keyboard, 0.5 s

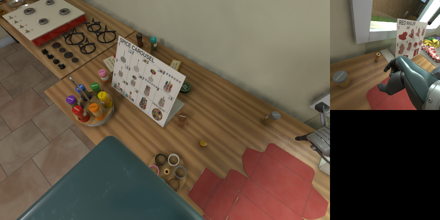R 563 590 203, 2 95 30, 100 0 -7, 24, tips 15 20 125, 16 74 125, 7 43 74, -10 40 66, -21 39 60. Base. Head 40 60. Camera 740, 0 87 50, 100 0 0

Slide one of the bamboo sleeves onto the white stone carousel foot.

> d104 f23 w42 i8 e12 l2
